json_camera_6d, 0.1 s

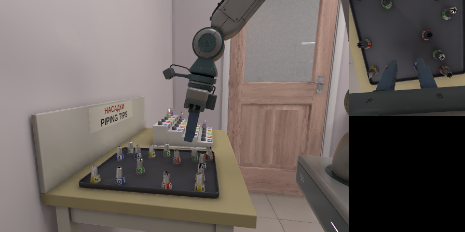R 41 49 500, -18 96 19, 21 -15 96, 33. Camera 233, -1 -99 -16
{"arm": {"position": [0.041, 0.049, 0.500], "rotation": [-0.960, -0.219, 0.177, 0.213, -0.154, 0.965], "gripper": 0.033}}

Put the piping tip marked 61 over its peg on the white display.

{"arm": {"position": [0.048, 0.071, 0.450], "rotation": [-0.966, -0.200, 0.164, 0.196, -0.149, 0.969], "gripper": 0.033}}
